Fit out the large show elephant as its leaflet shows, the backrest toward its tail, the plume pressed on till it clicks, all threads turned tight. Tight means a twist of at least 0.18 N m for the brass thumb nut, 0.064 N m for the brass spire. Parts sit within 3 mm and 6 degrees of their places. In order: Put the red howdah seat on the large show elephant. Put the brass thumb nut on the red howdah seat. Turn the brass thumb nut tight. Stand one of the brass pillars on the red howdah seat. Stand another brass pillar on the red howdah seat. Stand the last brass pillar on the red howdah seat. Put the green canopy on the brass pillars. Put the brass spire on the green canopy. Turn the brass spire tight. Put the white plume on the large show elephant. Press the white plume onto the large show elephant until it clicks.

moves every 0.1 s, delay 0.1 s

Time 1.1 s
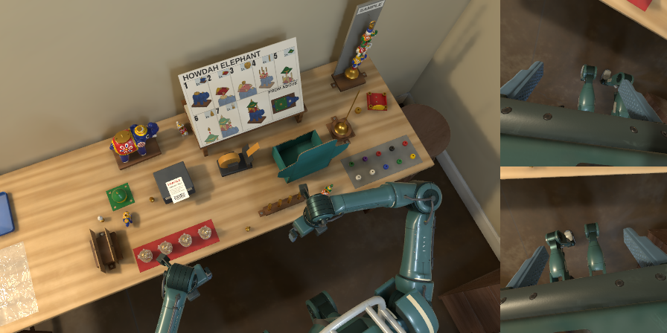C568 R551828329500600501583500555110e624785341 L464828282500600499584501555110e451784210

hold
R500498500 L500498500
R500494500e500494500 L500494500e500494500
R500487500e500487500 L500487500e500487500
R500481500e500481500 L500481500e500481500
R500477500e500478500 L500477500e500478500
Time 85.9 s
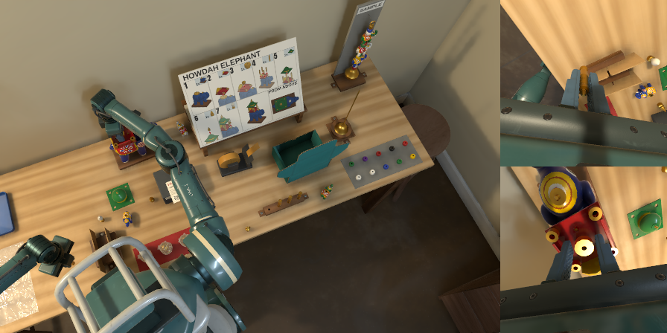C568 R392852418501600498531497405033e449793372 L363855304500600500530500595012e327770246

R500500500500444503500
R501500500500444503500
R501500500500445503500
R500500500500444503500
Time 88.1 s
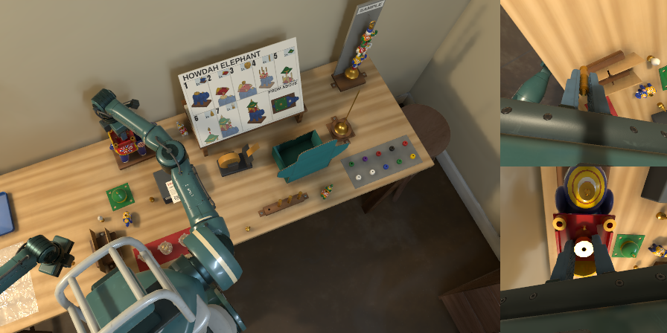C568 R392853418501600497559498419026e450793372 L363855304500600500530500595012e327770246

R499500500500555497500
R499500500500555497500
R499500500500555498500
R499500501500555498500
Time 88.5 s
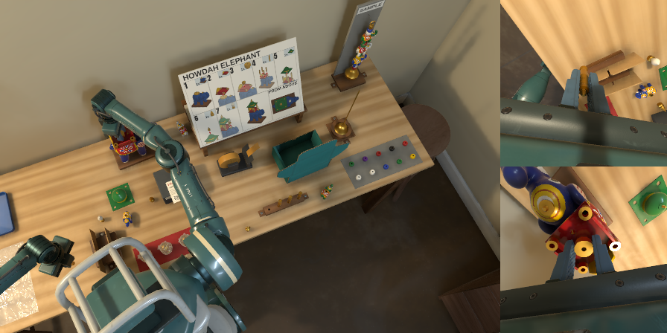C568 R392853418501600498494498400026e449792372 L363855304500600500530500595012e327771246

R499500501500555498500
R499500501500555497500
R499500502500555497500
R499500502501555497500
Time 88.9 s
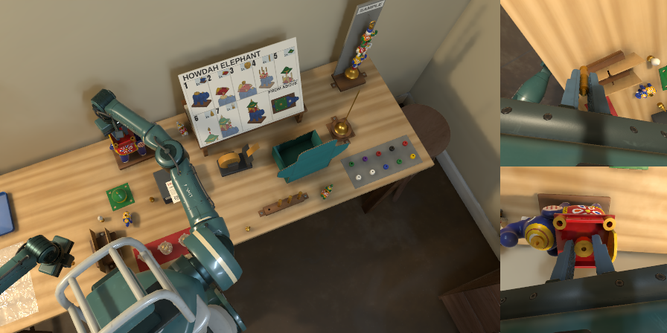C568 R392853418501600497418499442025e449792372 L363855304500600500530500595012e327771246

R500500502501555497500
R500500501501555497500
R500499502501555497500
R500499501500555497500
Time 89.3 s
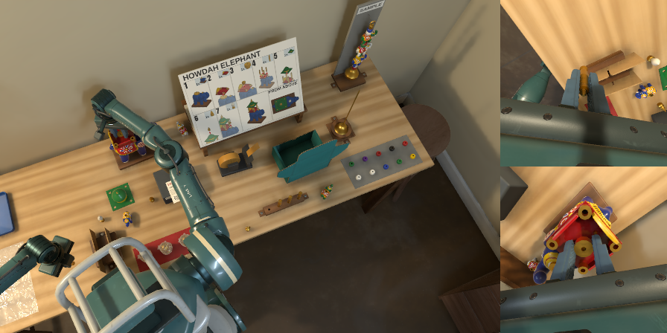C568 R392853418501600497401501517025e449792372 L363855304500600500530500595012e327771246

R500499501500555497500
R500499501500554496500
R500499501500546497500
R501499501500536497500
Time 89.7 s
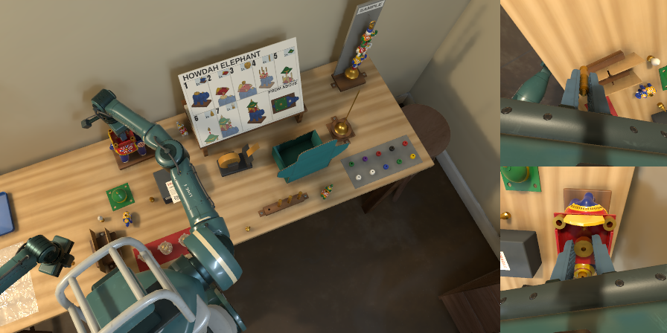C568 R392853418500600497442503582025e449792372 L363855304500600500530500595012e327771246

R501499501500527498500
R501499501499520499500
R500499501499511500500
hold
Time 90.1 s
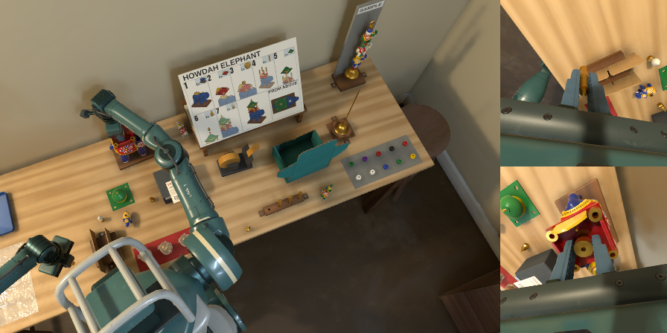C568 R392853418501600497481503598026e449792372 L363855304500600500530500595012e327771246

hold
R501499500500509499500
R501499500500517499500
R501499501499514499500
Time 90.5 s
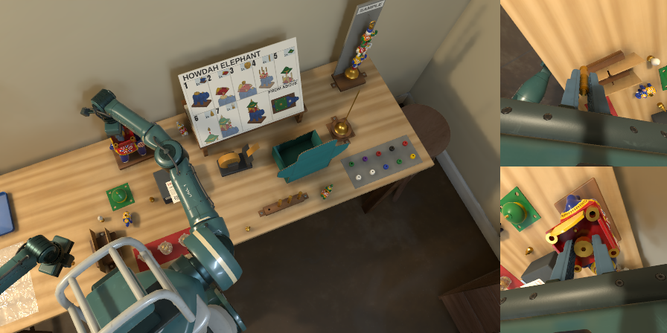C568 R392853418500600497489503599026e449792372 L363855304500600500530500595012e327771246

hold
hold
hold
R500499501500509500500
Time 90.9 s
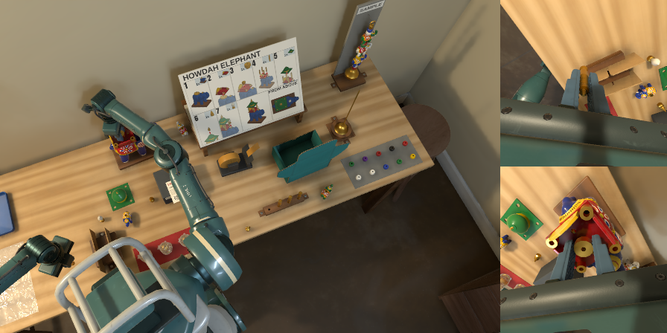C568 R392853418501600497502503600026e449792371 L363855304500600500530500595012e327771246

R500499501500517499500
R500499501500514499500
hold
hold
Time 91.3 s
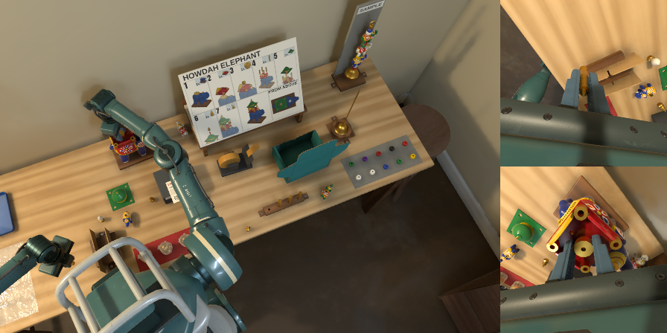C568 R392853418501600497518503598026e449792371 L363855304500600500530500595012e327771246

hold
R500499501500510500500
R500499501500518500500
R500499501500514500500
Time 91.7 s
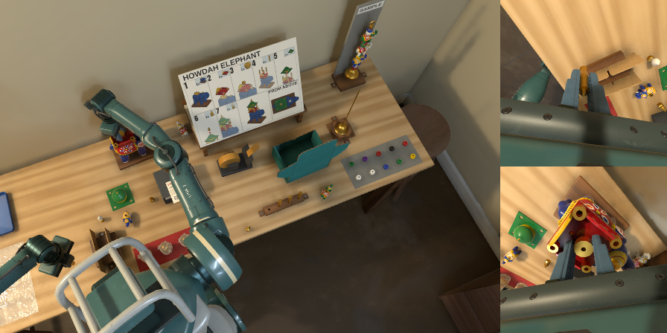C568 R392853418501600497524503597026e449792371 L363855304500600500530500595012e327771246

hold
hold
R500499501500500500510
R500499500500500500507
hold
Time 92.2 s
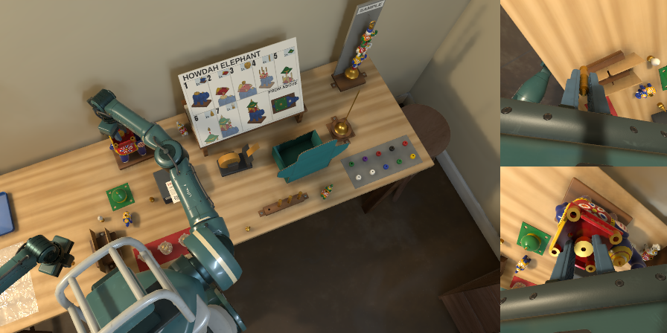C568 R392853418500600497536503593026e449792372 L363855304500600500530500595012e327771246

hold
hold
hold
R500500500500497500500
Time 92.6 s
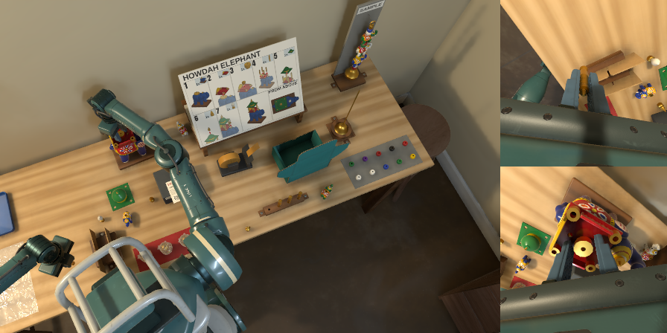C568 R392853418500600497536502593033e449792372 L363855304500600500530500595012e327771246

R500500500500480501500
R500500500500463502500
R501500500500454502500
R501500500500452502500
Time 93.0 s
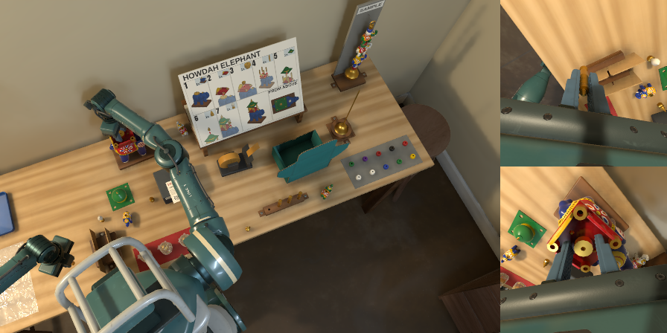C568 R392852418500600497510503599033e449792372 L363855304500600500530500595012e327771246

R500500500500451502500
R500500500500452502500
R500501500500452502500
R500501500500451502500
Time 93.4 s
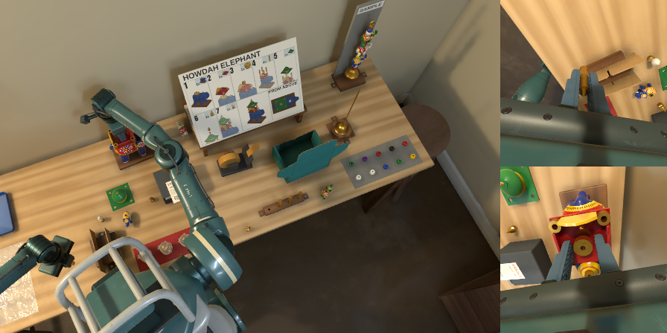C568 R392852418501600497444503583033e449792372 L363855304500600500530500595012e327771246

R500500500500451502500
R500500500500452502500
R500500500500452503500
R500500500500455503500
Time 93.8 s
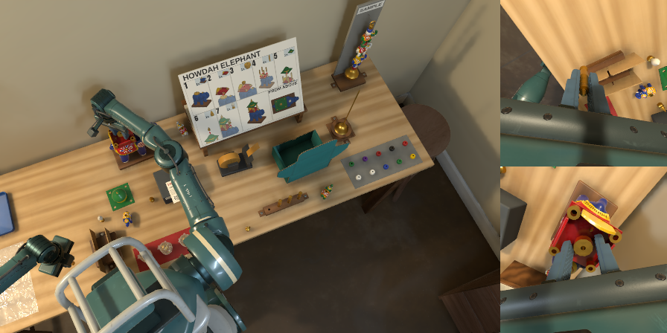C568 R392853418501600497404502527033e449793371 L363855304500600500530500595012e327771246

R500500500500470501500
R500500500
hold
R500500501500501500485
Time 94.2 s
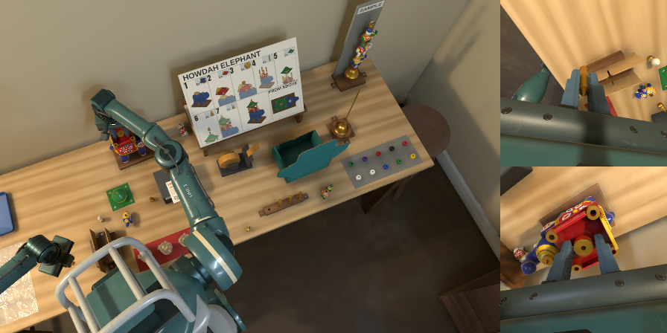C568 R392853418501600497401501484033e449793371 L363855304500600500530500595012e327771246

hold
hold
R500500499
R500500499500503500500
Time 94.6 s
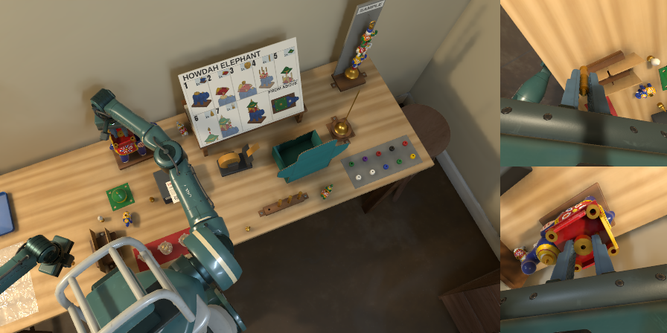C568 R392853419501600497401501484025e449793371 L363855304500600500530500595012e327771246

R500500499500519499492
R500500499500537498500
R500500500500546498500
R500500500500545498504
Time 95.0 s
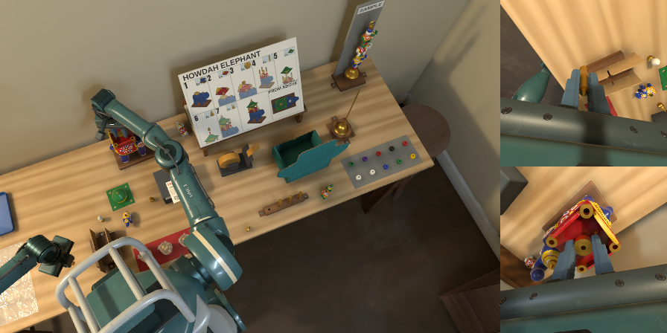C568 R392853418501600497401501511024e449793371 L363855304500600500530500595012e327771246

R500500500500530498500
hold
hold
hold
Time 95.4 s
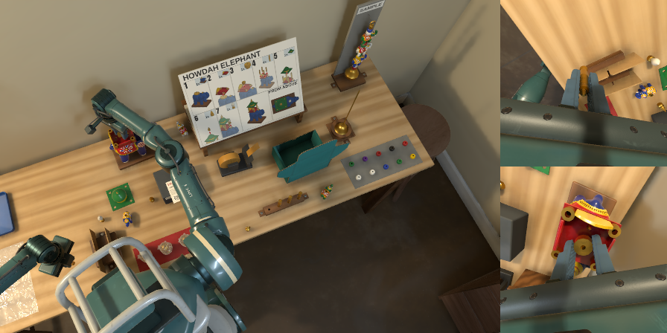C568 R392853418501600497414502551025e449793372 L363855304500600500530500595012e327771246

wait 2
R499500500500510499500
R499500500500518499500
R499500499500515499490
hold
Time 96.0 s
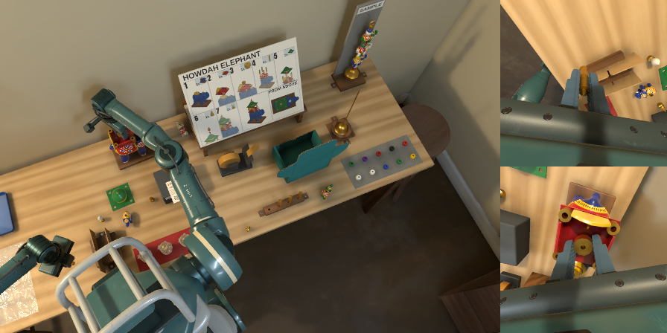C568 R392853418501600497421502561026e449793371 L363855304500600500530500595012e327771246

hold
hold
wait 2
R499500500500510500500
R499500500500518499500
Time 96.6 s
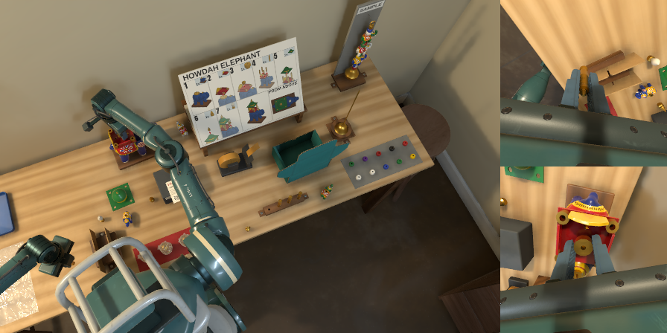C568 R392853418501600497424502565025e449793372 L363855304500600500530500595012e327771246

R500500500499514499500
R499500500
R499500500500501500500
hold
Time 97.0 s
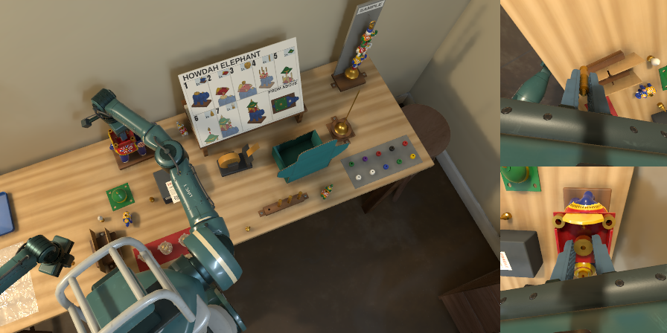C568 R392853418501600497437503577025e449793371 L363855304500600500530500595012e327771246

hold
R499500500500510499500
R499500500500518499500
R500500500500514499500
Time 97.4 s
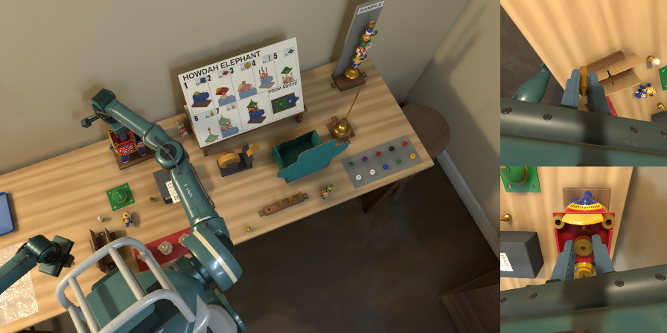C568 R392853418501600497441503581025e449793372 L363855304500600500530500595012e327771246

R500500501
hold
hold
hold
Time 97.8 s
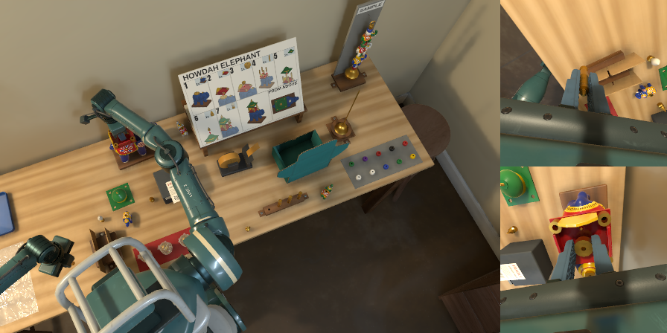C568 R392853418501600497451503587024e449793372 L363855304500600500530500595012e327771246

hold
R501500501500501500500
R501500501500508499500
R500500501500514499500
R500500501500515499500
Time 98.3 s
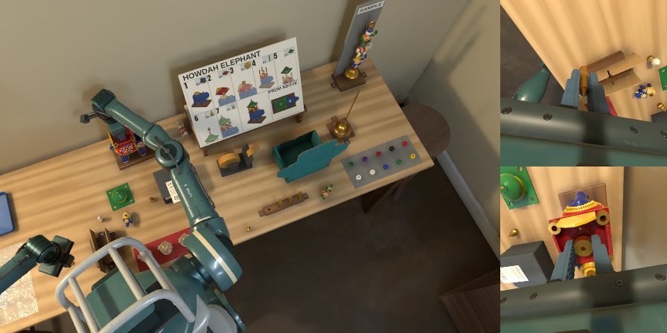C568 R392853418501600497458503590024e450793372 L363855304500600500530500595012e327771246

R500500501499512499500
R500500501499507499500
hold
R500500501500502500500
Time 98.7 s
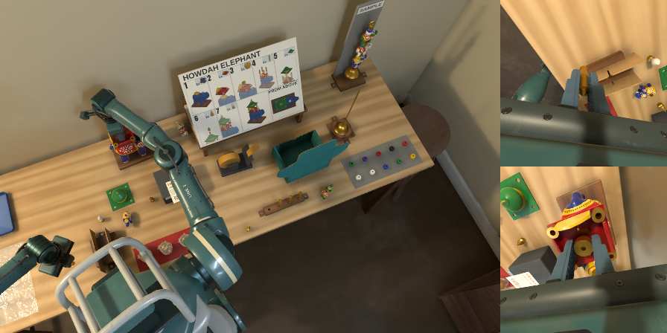C568 R392853418501600497469503595025e449793371 L363855304500600500530500595012e327771246

hold
hold
R500500501500501500510
R500500501500501500508
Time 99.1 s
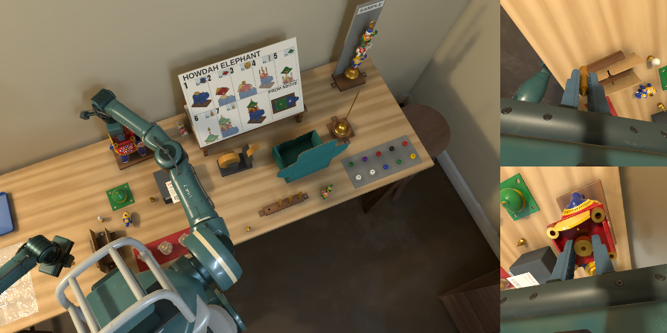C568 R392853418501600497470503595025e449793371 L363855304500600500530500595012e327771246

hold
hold
R501498499
R501489498
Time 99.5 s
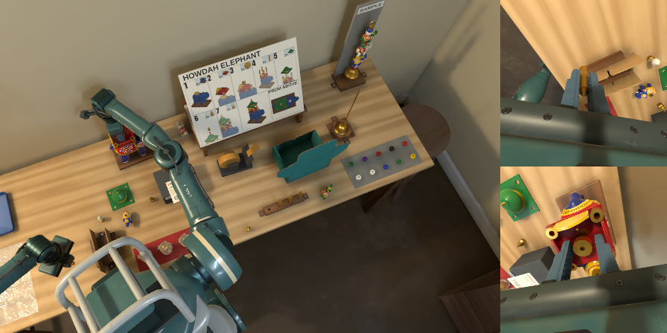C568 R392853418501600497471503596033e449793371 L363855304500600500530500595012e327771246

R502480497500499500491
R506478490500497501500e524482509
R511482480500495503500
R518489471499494504500
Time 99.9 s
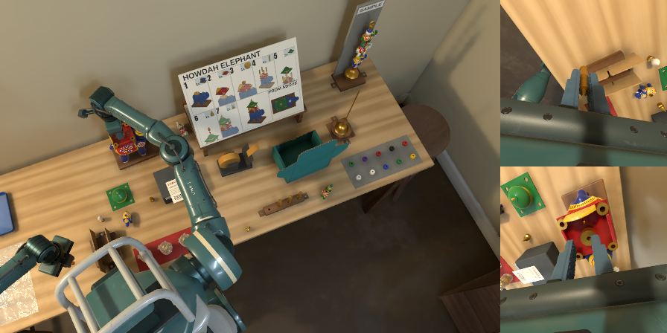C568 R394845415500600497468503595024e453788373 L363855304500600500530500595012e327771246

R521495463498493504500
R524498458498491505500
R526500454498490506500
R527502453498490506500
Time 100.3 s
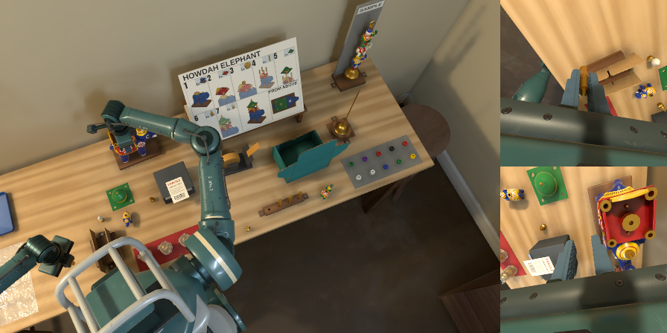C568 R402844400493600495458502591024e475784379 L363855304500600500530500595012e327771246

R526502453497490505500
R526503453497490505500
R527503453497490505500e538502495
R527503452496490505500e535503494
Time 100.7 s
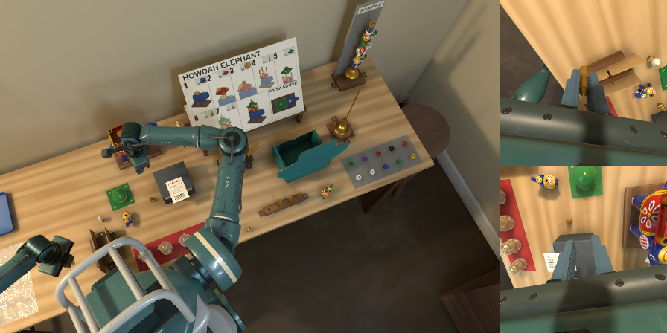C568 R413845380486599491445500584024e494786379 L363855304500600500530500595012e327771246

R526502453496490505500e533502492
R522502460497491504500e526505493
R517502470497493503500e520505494
R510500482
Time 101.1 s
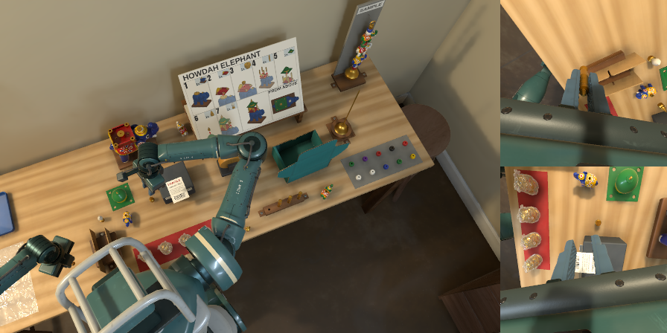C568 R423845362481597485435500576024e507787376 L363855304500600500530500595012e327771246

R505501492
hold
hold
hold
B499497493
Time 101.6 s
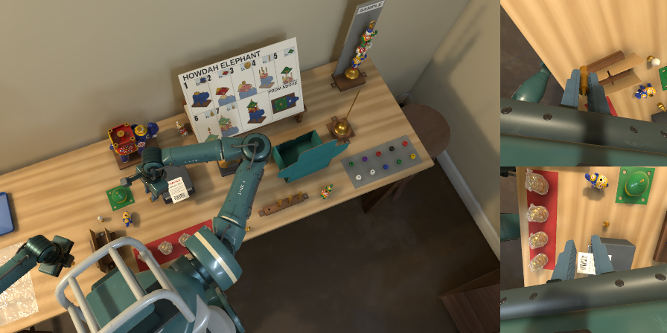C568 R425845359481597483433500574024e510787375 L363855304500600500530500595012e327771246

B497491478
B494484459
B491478446
B491476442
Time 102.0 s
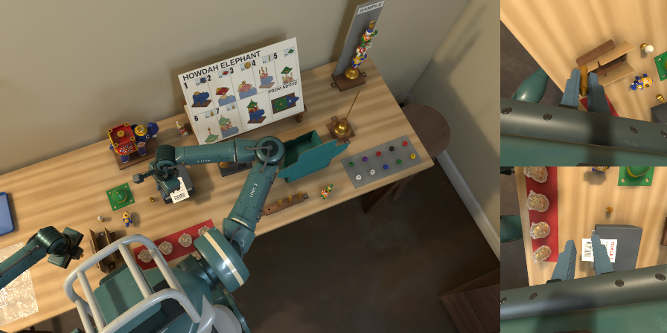C568 R438845362480597484439501580024e520787373 L371855313500600500538500593012e330771254

B492478446
B494484459
B496492478
B498496488
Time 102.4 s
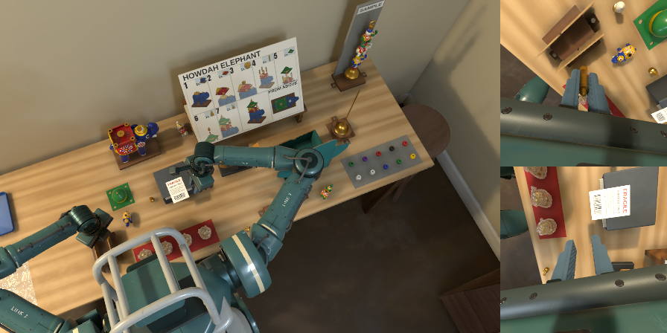C568 R462845366477597487451500587024e547787364 L389855327500600500551500586012e341771276

B499492479
B498484461
B497477446
B496475442
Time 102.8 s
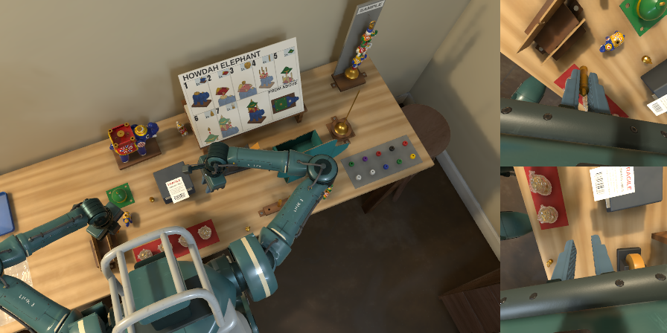C568 R474845367477597489458501591024e557787359 L398855334500600500557500582012e346771285

B497477447
B498483461
B499491479
B500495487
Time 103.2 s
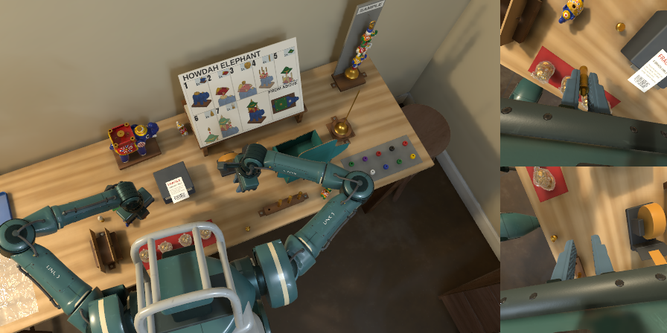C568 R497845368475597492471500596024e580787347 L418855345500600500568500573012e360771306

B501491477
B501484459
B501477445
B501475441
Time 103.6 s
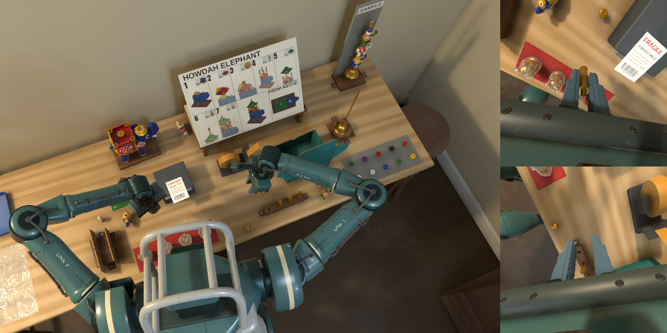C568 R510845367475597494479500598024e590787341 L429855351500600500574500567012e367771315

B502478448
B501484462
B501492481
B501495487
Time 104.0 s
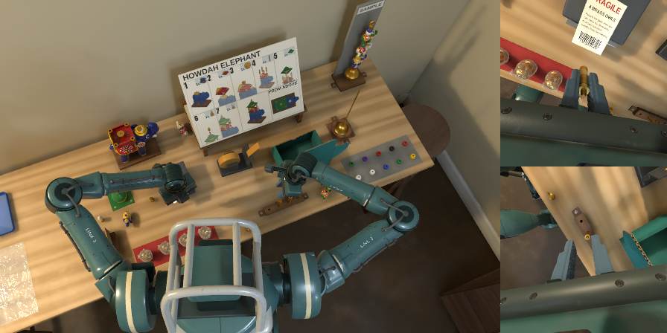C568 R532846365474597498493500600024e609787326 L450855359500600500582500557012e385771333

B503491476
B505483457
B506478444
B507476441
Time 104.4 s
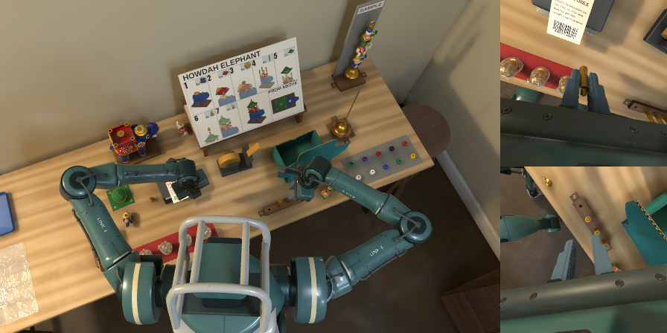C568 R545845362474597500501500600024e617787318 L462855364500600500587500550012e393771342

B506479447
B505485462
B502493482
hold
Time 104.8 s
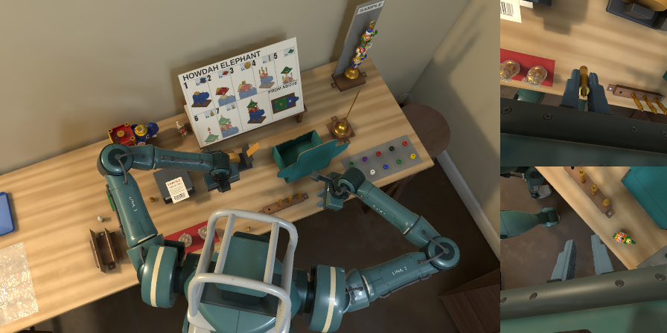C568 R566846356474597504515500599024e631787301 L484855369499600500593500537012e415771358

hold
hold
hold
hold
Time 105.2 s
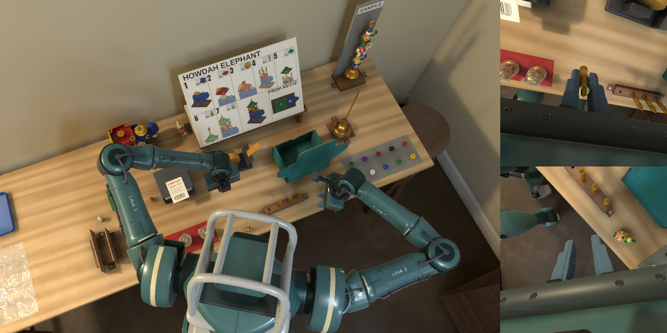C568 R565845356474597503515500599024e632787301 L483855369500600500593500537012e415771359

hold
L489492505500501500500
L478484511500503500500
L466477518500505500500
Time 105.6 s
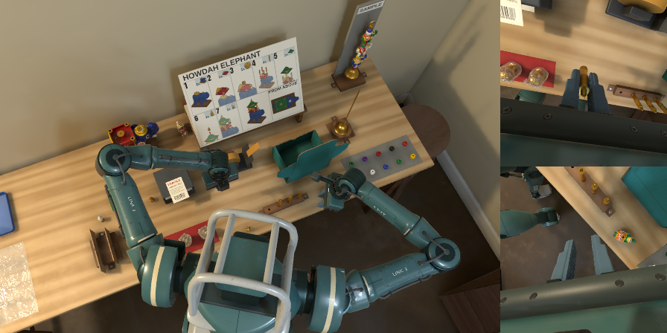C568 R565845356474597503515500599024e632787301 L481853370500600500593500536012e414770358

L458476521500505500500
L454476524500506500500e466498475
L453478524500506501500e470499476
L452480524500506501500e474503478
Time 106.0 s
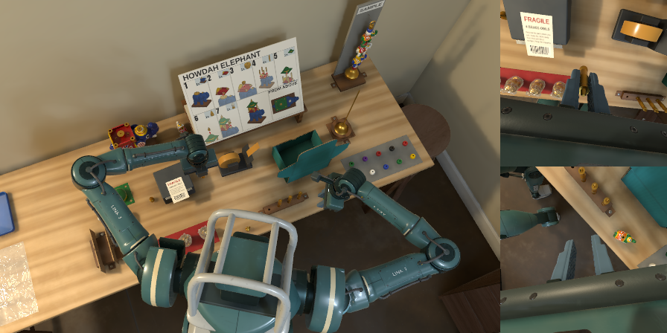C568 R565845356474597503515500599024e632787301 L463844379501600500596499529012e400770349

L452482525500506501500e476505479
L451483526500507500500e480505481
L451485525500507500500e484503483
L451487525501507501500
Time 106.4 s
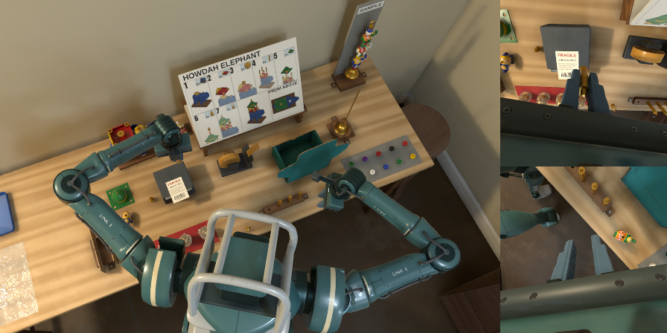C568 R565845356474597503515500599024e632787301 L443836390501600500598499520012e390771340

L451488525501506501500
L450490526500506501500
L450492526500507501500
L450495526500507501500
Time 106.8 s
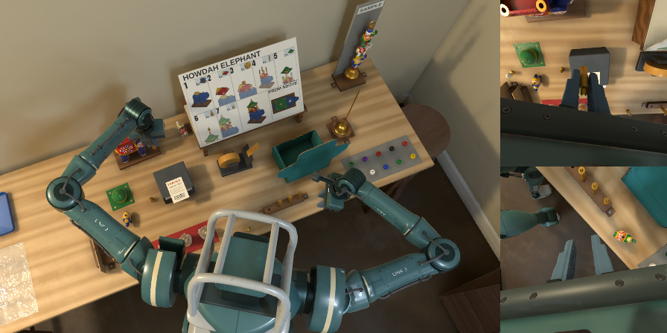C568 R565845356474597503515500599024e632787301 L423832400500600500599500510012e385773335

L450497526501507500500e502501503
L450501527501507500500e505501506
L450504527501507501500e509502512
L451510526501506501500
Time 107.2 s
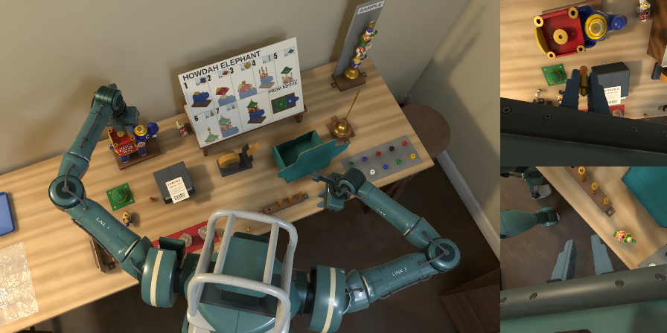C568 R565845356474597503515500599024e632787301 L401831411501600500600499500012e386775337

L454513525501506501500
L463515520501505501500
L475514515501504501500
L487509508
